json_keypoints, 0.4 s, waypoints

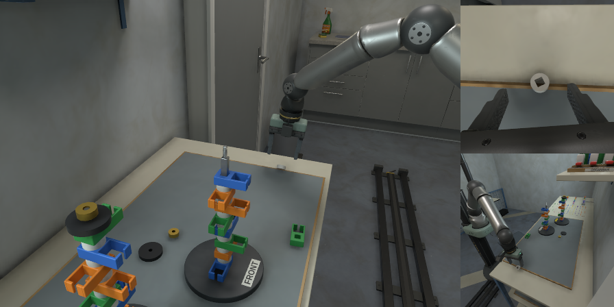R 631 -238 68, 8 1 -100, -99 -7 -8, 76. Base. Camera 496 734 566, 27 -84 -46, -95 -32 2
{"arm": {"points": [621.2, -239.8, 187.3, 678.4, -234.7, 71.5, 582.9, -241.8, 63.8]}, "base": [0.0, 0.0, 0.000]}

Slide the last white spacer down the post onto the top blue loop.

{"arm": {"points": [621.3, -239.7, 164.7, 663.6, -235.7, 47.7, 597.9, -240.7, 42.5]}, "base": [0.0, 0.1, 0.000]}
